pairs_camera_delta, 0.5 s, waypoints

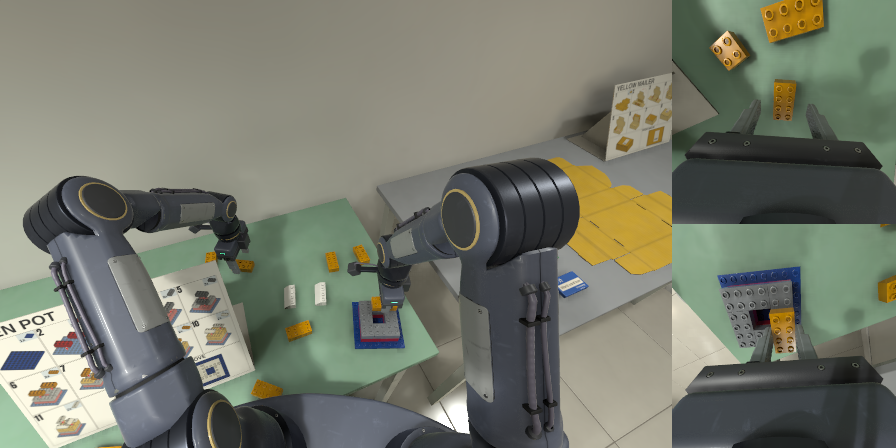R 126 202 748, 0 67 74, -1 -74 67, 30. L -288 108 868, 0 67 74, 14 -73 67, 66. Base. Camera 759, 0 -67 -74

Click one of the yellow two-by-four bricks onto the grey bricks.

R: position x=+1 y=+9 z=+7 rotation rx=+0.0 ry=+0.0 rz=+0.0 grip=-30 | L: position x=+0 y=+0 z=+1 | base forward=+0 left=+0 turn_left=+0.0
